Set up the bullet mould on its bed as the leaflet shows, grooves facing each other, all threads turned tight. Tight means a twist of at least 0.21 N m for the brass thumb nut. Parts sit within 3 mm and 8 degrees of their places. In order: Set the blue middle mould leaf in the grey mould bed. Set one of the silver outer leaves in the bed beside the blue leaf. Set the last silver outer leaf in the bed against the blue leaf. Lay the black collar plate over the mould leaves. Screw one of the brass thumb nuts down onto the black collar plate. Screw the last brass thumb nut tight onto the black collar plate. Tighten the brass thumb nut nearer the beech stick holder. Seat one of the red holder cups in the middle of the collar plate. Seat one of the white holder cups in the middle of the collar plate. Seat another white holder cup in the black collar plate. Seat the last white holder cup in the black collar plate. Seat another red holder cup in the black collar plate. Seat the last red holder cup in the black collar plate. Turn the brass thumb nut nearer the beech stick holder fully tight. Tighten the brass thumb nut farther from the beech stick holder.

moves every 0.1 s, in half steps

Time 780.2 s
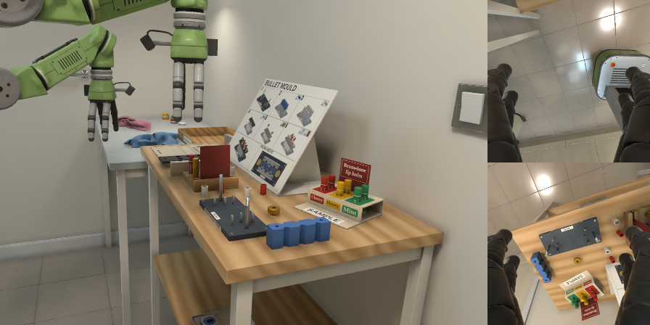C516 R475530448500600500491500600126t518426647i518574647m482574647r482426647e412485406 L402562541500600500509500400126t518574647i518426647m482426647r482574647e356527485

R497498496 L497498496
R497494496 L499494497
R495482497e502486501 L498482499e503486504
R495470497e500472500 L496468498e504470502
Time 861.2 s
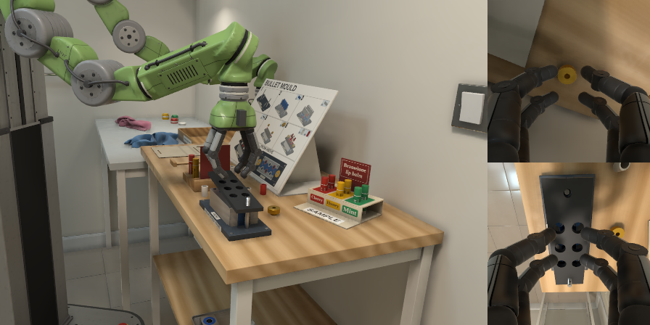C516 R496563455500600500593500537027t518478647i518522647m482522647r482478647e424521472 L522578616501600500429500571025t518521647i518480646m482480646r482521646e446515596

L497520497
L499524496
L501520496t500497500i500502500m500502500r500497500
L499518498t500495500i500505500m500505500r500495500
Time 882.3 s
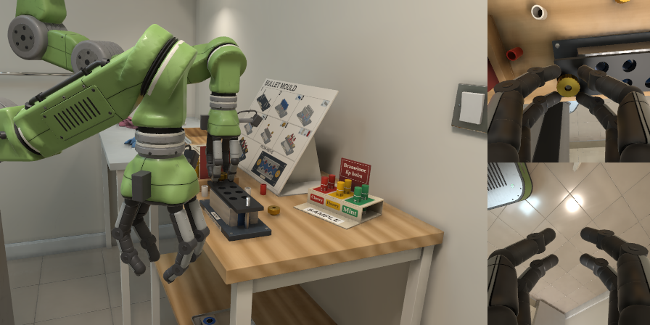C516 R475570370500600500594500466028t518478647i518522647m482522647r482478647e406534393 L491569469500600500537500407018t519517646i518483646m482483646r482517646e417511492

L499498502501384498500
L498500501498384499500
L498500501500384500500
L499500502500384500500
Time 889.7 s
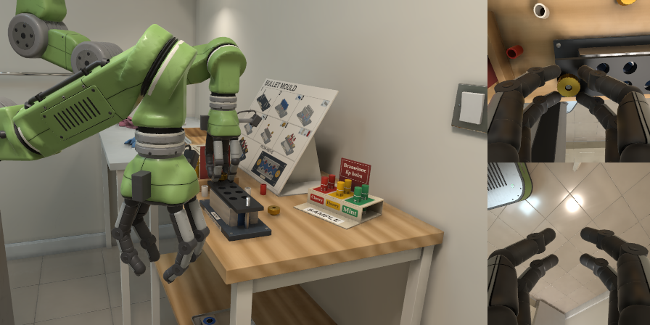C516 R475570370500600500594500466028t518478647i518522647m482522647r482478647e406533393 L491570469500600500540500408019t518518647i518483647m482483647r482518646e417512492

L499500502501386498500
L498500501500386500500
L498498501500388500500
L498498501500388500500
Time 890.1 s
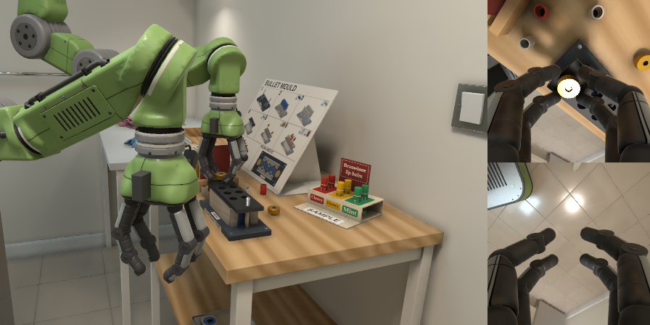C516 R475570370500600500594500466028t518478647i518522647m482522647r482478647e406533393 L491570469500600500595500469019t518518647i518483647m482483647r482518646e417516492

L498498501500388500500
L499498502500388500500
L499500502500386500500e504508499
L498500501500386500500
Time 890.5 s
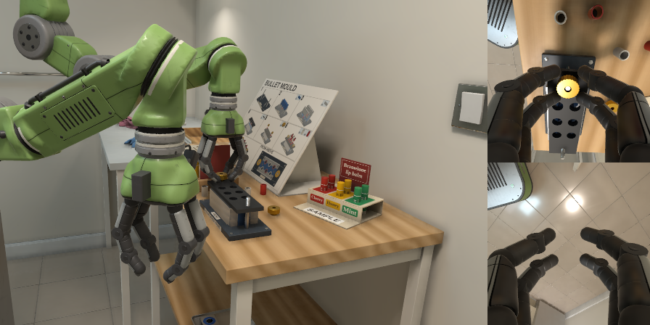C516 R475570370500600500594500466028t518478647i518522647m482522647r482478647e406533393 L491570469500600500591500541019t518518647i518483647m482483647r482518646e418519492

L498498501500388500500
L498498501501388498500
L498500501501388498500
L498498499500388500500
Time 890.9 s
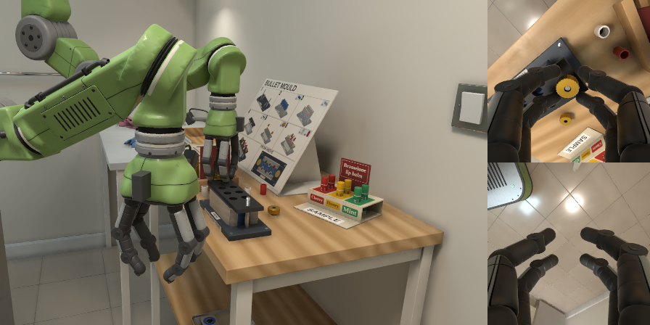C516 R475570370500600500594500466028t518478647i518522647m482522647r482478647e406533393 L491570469500600501520499598019t518518647i518483647m482483647r482518646e418522492

L496498501498388499500
L498498501498386499500
L498500501500386500500
L498498499500388500500
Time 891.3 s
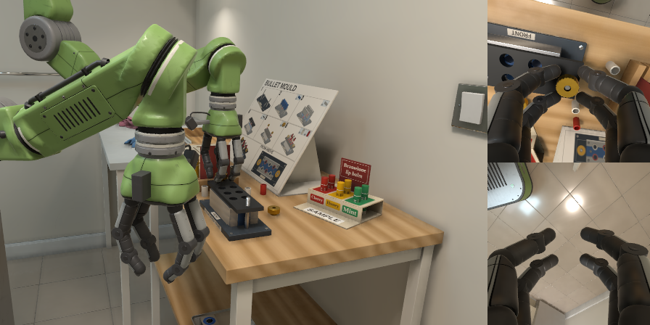C516 R475570370500600500594500466028t518478647i518522647m482522647r482478647e406533393 L490570469500600500439500579019t518518647i518483647m482483647r482518646e419525492

L496500499500388500500t500497500i500503500m500503500r500497500
L498498499500388500500t500494500i500505500m500505500r500495500
L498498501500388500500i500505500m500505500
L498498501500388500500t500494500i500505500m500505500r500495500
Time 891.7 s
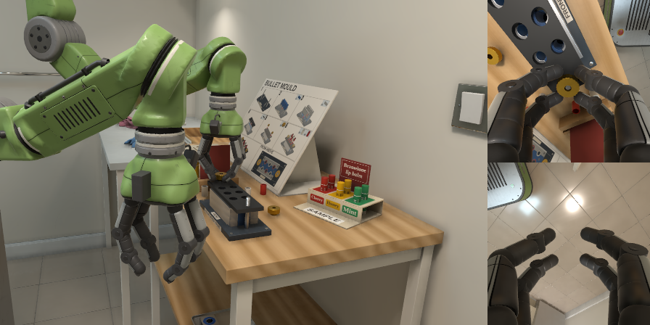C516 R475570370500600500594500466028t518478647i518522647m482522647r482478647e406533393 L490570469500600501400500508010t518513647i518486647m482487647r482514647e420528491

L498500499500396500500t500494500i500505500m500505500r500495500
L498500501501434498500t500494500i500505500m500505500r500495500
L498498501501476498500t500494500i500505500m500505500r500495500
Lt500499500i500500499m500501500r500495500
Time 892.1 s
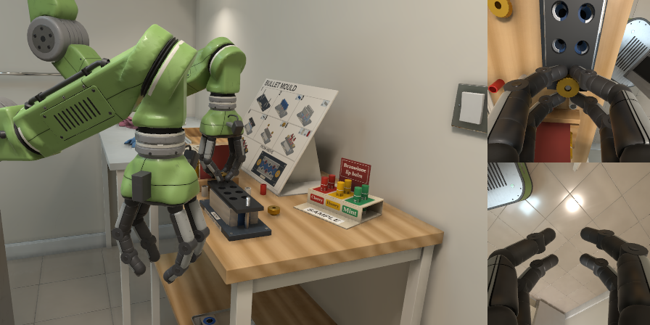C516 R475570370500600500594500466028t518478647i518522647m482522647r482478647e406533393 L490570469500600501409500458001t518508648i518491647m482490648r482509647e420530491

Lt500496498i500504498m500505498r500497499
L497500503500508500500t500492496i500511495m500512494r500490495
L499500504500546500500t500489494i500516493m500517492r500486492
Re502502499 L499500504500588500500t500488494i500517492m500518491r500485492e499484502
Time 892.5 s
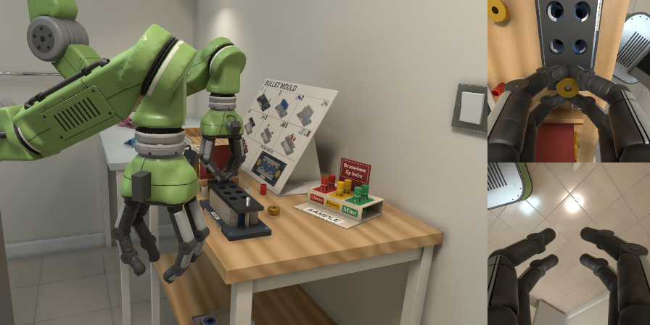C516 R475570370500600500594500466028t518478647i518522647m482522647r482478647e406533393 L490570469500600501407500464000t519506647i518492646m482491647r482507646e420530491

L498498501500608500500t499488494i500517492m500517492r500485493
L498496501500612500500t499487494i500519491m500518491r500484492
L498498501500612500500
L498498501499612502500
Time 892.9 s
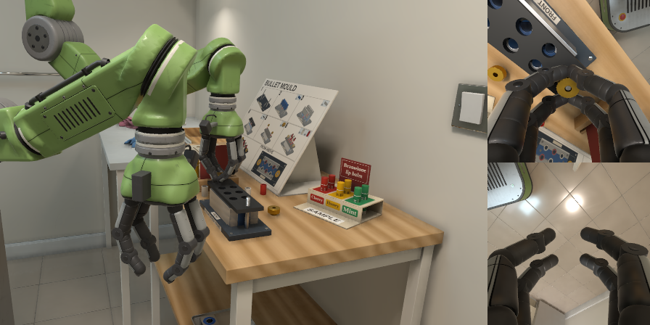C516 R475570370500600500594500466028t518478647i518522647m482522647r482478647e406534393 L490570469500600500414500551000t519504646i518493646m482494646r482505645e419527491

L498498501500612500500i500519490
L498498501500612500500r500483492
L498498501500612500500
L498498501500612500500i500520490
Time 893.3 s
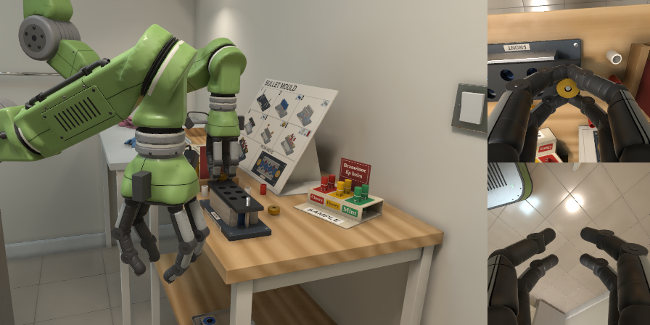C516 R475570370500600500594500466028t518478647i518522647m482522647r482478647e406534393 L491570469500600500481500598000t519504646i518493646m482496645r482503645e418524492

L498498501500612500500
L498496501500612500500t499490494
L498496501500612500500
L498496501500612500500m500516492r500485492e500480500
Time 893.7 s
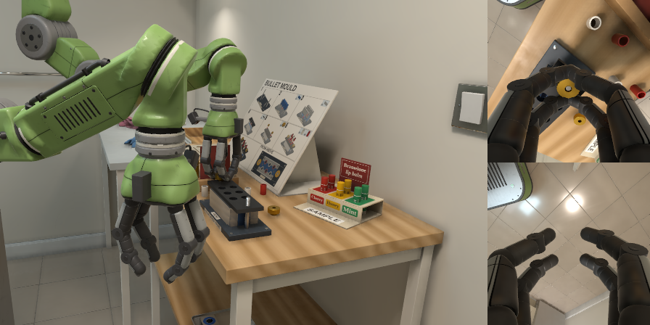C516 R475570370500600500594500466028t518478647i518522647m482522647r482478647e406534393 L491570469500600500560500580000t519501645i518495645m482497645r482503645e418521492

L498496501500612500500
R498498501 L498496501500612500500
L498496501501612498500
L498496501501612498500
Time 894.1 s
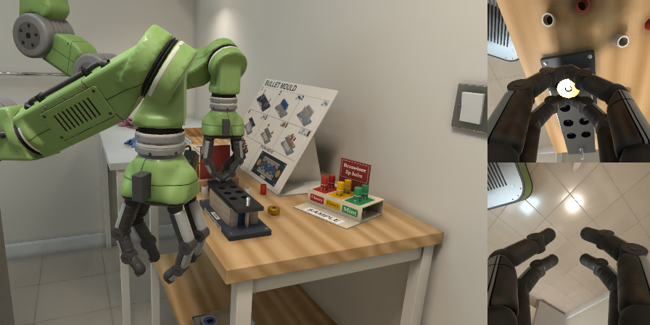C516 R475570370500600500594500466028t518478647i518522647m482522647r482478647e406533393 L491570469500600500598500519000t519501645i518496645m482497645r482503645e417518492

L498496501500612500500
L498496501500612500500
Re502502499 L498496501500612500500e500476500
L498496501500612500500m500515491
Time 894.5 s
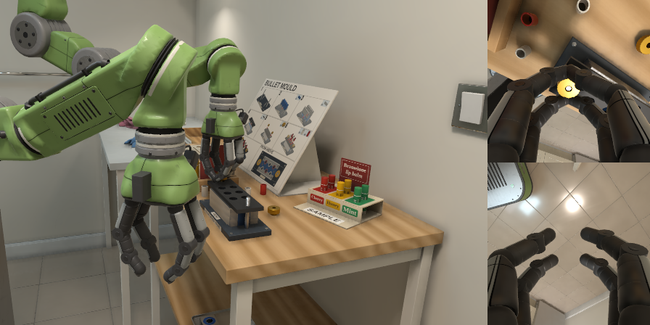C516 R475570370500600500594500466028t518478647i518522647m482522647r482478647e406534393 L491570469500600500573500432000t519501645i518496645m482498645r482503645e417514492

L498496501500612500500
L498496499500612500500
L498496501501612498500
L498496501498614499500
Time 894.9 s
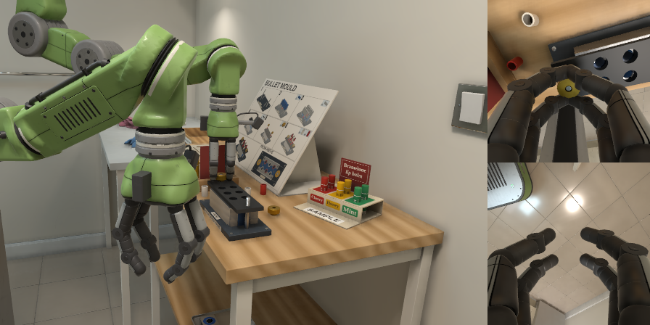C516 R475570370500600500594500466028t518478647i518522647m482522647r482478647e406534393 L491570469500600501509501400000t519501645i518496645m482498645r482503645e417510492

L498496501500612500500
L498496501500606500500t499490495r500485492
L496496501500574500500t499496497i500510494m500508495r500491495
L496496501500538500500t499507500i500497499m500495499r500504499
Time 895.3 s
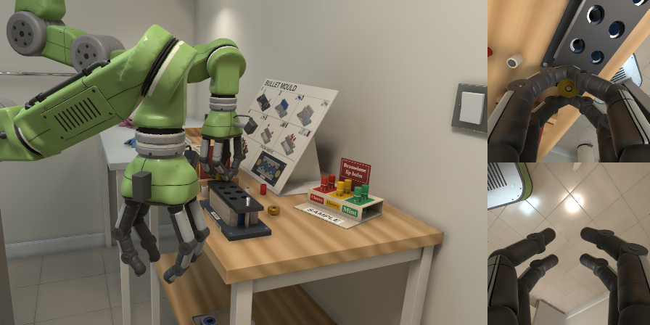C516 R475570370500600500594500466028t518478647i518522647m482522647r482478647e406534393 L491570469500600500435500424000t520501645i518496645m482498645r482504645e417508492

Lt499515502i500488501m500486502r500512502
Lt499516502i500487502m500485502r500514502
Lt499514502i500487502m500485503r500514503
L498498501500500500500t500504500i500494501m500493501r500507501
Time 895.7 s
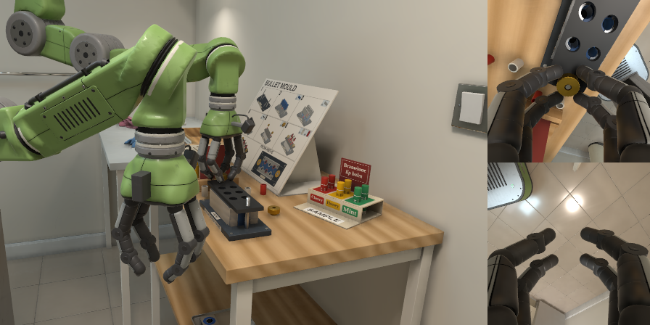C516 R475570370500600500594500466028t518478647i518522647m482522647r482478647e406534393 L490570469500600501428500430018t519518647i518484647m482484646r482516647e416507492

Li500499500m500499500r500502500
L500500500500492500500t500498500r500499500
L498500499500454500500
L498500501498412499500r500499500
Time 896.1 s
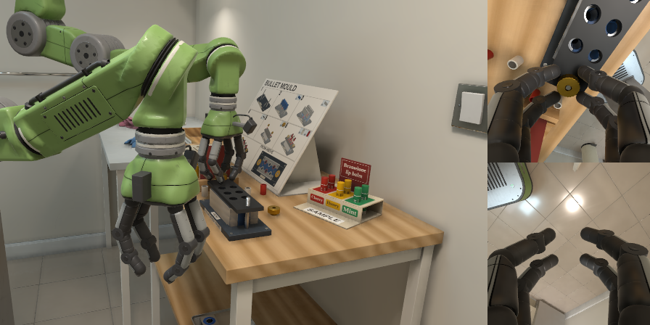C516 R475570370500600500594500466028t518478647i518522647m482522647r482478647e406534393 L491570469500600501433500426019t519518646i518482647m482482647r482518647e417508492

L498498501498390499500
L498498501500386500500
L498500501500386500500
L500500500500386500500
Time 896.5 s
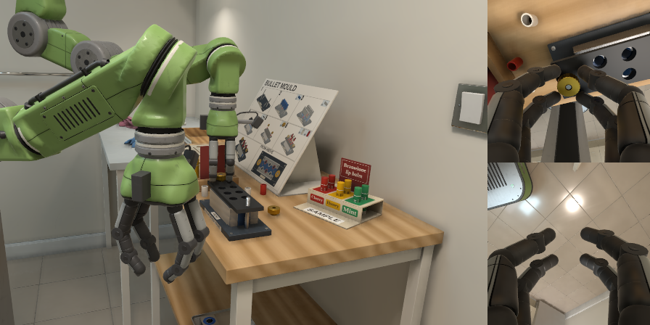C516 R475570370500600500594500466028t518478647i518522647m482522647r482478647e406534393 L490570469500600500518500402019t518517647i518483647m482483647r482517647e417512492

L499498502500388500500
L498498501500386500500
L498500501500386500500e504510499
L499500502500386500500
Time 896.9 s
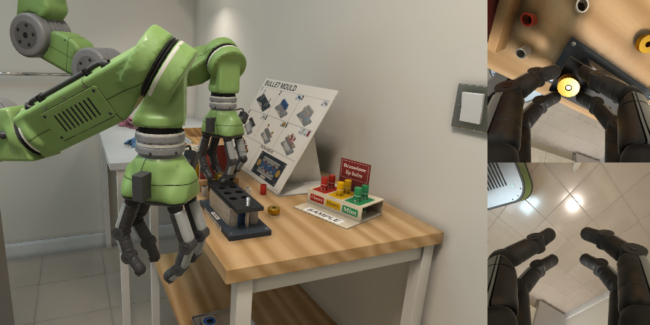C516 R475570370500600500594500466028t518478647i518522647m482522647r482478647e406534393 L491570469500600500585500448019t518517647i518483647m482483647r482517647e417515492

L499498502500386500500
L498498501500386500500
L498498501500388500500
L498500501500388500500
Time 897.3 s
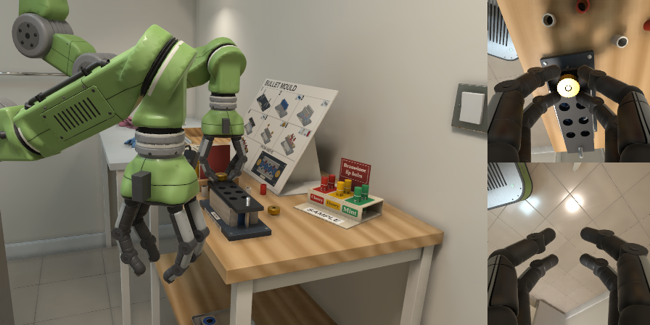C516 R475570370500600500594500466028t518478647i518522647m482522647r482478647e406534393 L491570469500600500595500530019t518517647i518483647m482483647r482517647e417518492

L498500501500388500500
L498498501500386500500
L498498501500386500500
L498498501500386500500
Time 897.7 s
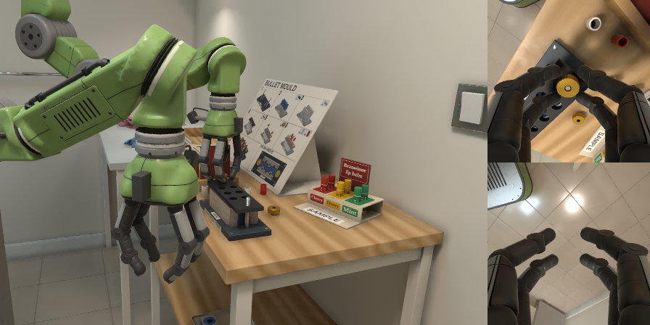C516 R475570370500600500594500466028t518478647i518522647m482522647r482478647e406534393 L491570469500600500550500587019t518517647i518483647m482483647r482517647e418522492

L498500501500388500500
L498498501500386500500
L498498501500386500500
L498498499500386500500
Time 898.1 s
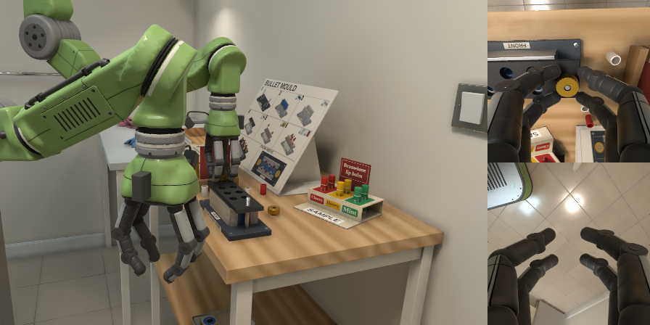C516 R475570370500600500594500466028t518478647i518522647m482522647r482478647e406534393 L490570469500600501458500591019t518517647i518483647m482483647r482517647e419525491

L496500499500388500500
L498498499498388499500t500497500i500503500m500503500r500497500
L498500501499386498500t500495500i500505500m500505500r500494500
L498498501500386500500t500495500i500505500m500505500
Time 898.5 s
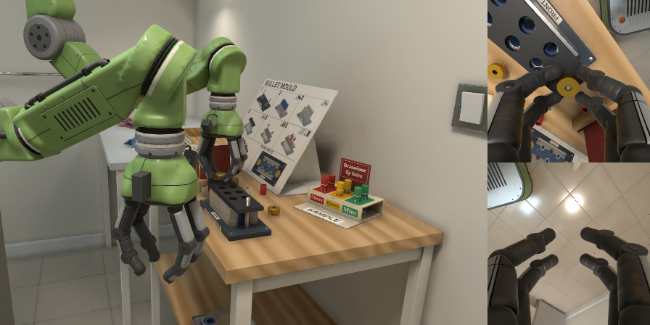C516 R475570370500600500594500466028t518478647i518522647m482522647r482478647e406534393 L490570469500600500404500528014t518515647i518485647m482485647r482515647e419528491

L498498501500388500500t500495500i500505500m500505500r500494500
L499498502500396500500t500495500i500505500m500505500r500494500
L498500499500432500500t500495500i500505500m500505500r500494500
Lt500495500i500501500m500505500r500494500
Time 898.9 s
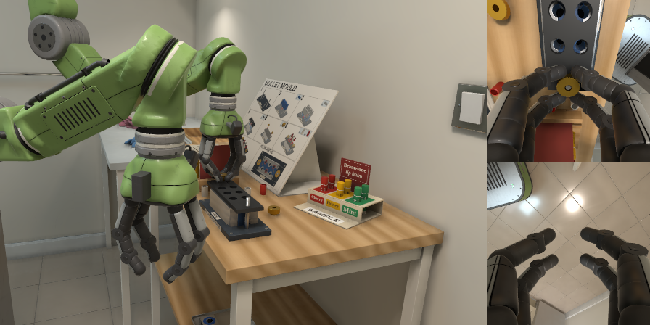C516 R475570370500600500594500466028t518478647i518522647m482522647r482478647e406534393 L490570469500600500409500459003t518509647i518490647m482490647r482509647e420530491

Lt500498499i500503499m500504499r500496499
Lt500494497i500509496m500510495r500491495
L498500501500508500500t500491495i500514493m500514492r500486492
L498498501500546500500i500514493m500514493
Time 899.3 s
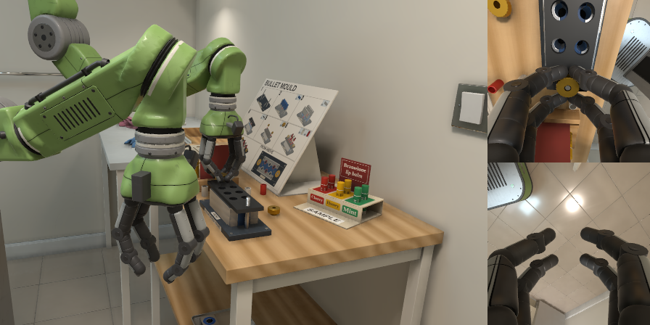C516 R475570370500600500594500466028t518478647i518522647m482522647r482478647e406534393 L490570469500600500409500459000t519507646i518491646m482491646r482506646e420530491

L498498501500588500500t500491496i500514494m500514494r500487494
Re502502499 L498496501500610500500i500514494r500487494e498482501
L498496501500612500500t499491496i500515493m500515493r500485493
L498498501500612500500t499490495i500517492m500517492r500483491
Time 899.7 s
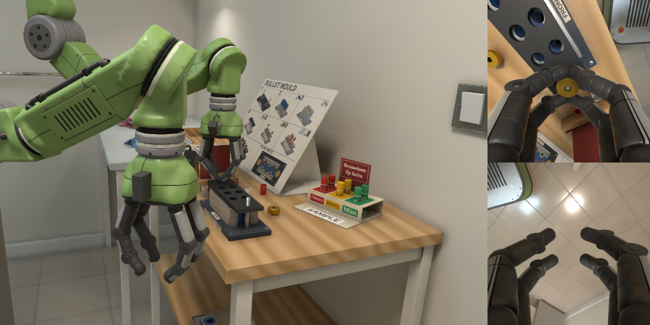C516 R475570370500600500594500466028t518478647i518522647m482522647r482478647e406534393 L490570469500600501405500532000t519505645i518493645m482494646r482505646e419527491

L498498501500612500500t499489495i500518491m500518491r500482491
L498496501500612500500
L498496501500612500500
L498498501500612500500i500518491
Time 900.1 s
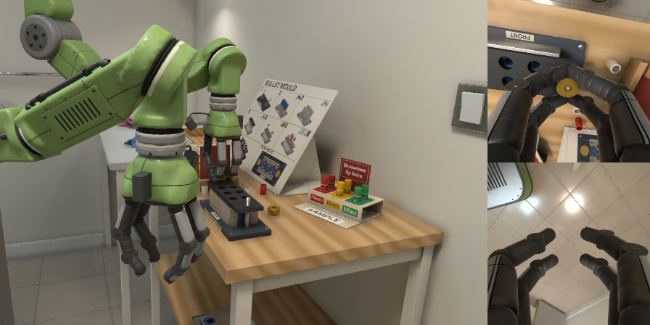C516 R475570370500600500594500466028t518478647i518522647m482522647r482478647e406534393 L491570469500600501460499592000t519504646i518493645m482494646r482505646e418525492

L498498501500612500500
L498496501500612500500
L498496501500612500500
Re502502499 L498498499500612500500e500478500
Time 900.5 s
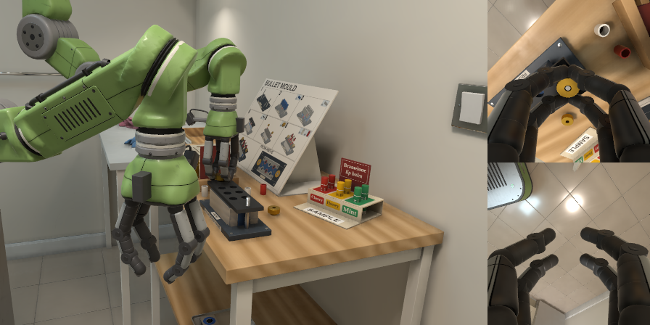C516 R475571370500600500594500466028t518478647i518522647m482522647r482478647e406534393 L491570469500600500542500591000t519505646i518494645m482494646r482505646e418522492

L498496501500612500500
L498496501500612500500t499489494
L498498501500612500500r500481490
L498496501500614500500i500518491
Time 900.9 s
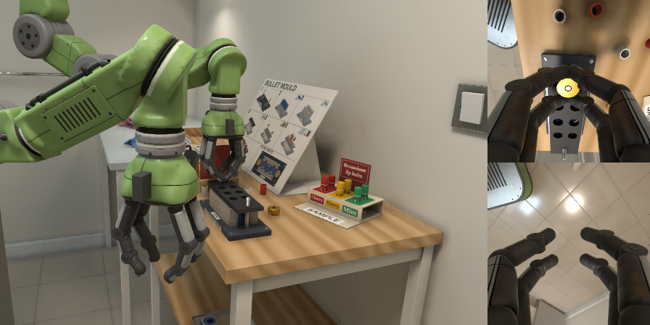C516 R475570370500600500594500466028t518478647i518522647m482522647r482478647e406534393 L491570469500600500596500530000t519505646i518494645m482494646r482505646e417518492

L498496501500614500500
L498496501500612500500
L498496501500612500500
L498496501500612500500
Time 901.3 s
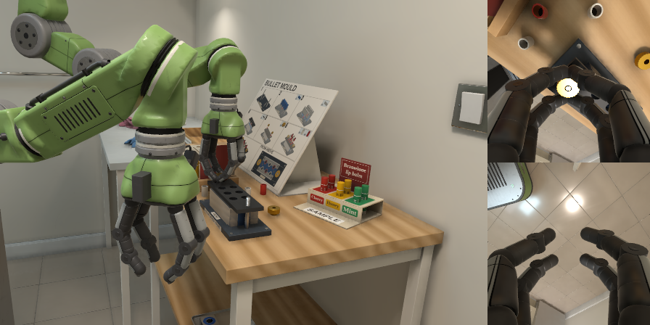C516 R475570370500600500594500466028t518478647i518522647m482522647r482478647e406534393 L491570469500600500586501448000t519505646i518494645m482494646r482505646e417515492

L498496501500612500500
L498496501500612500500
L498496501498612499500
L496496501498612499500
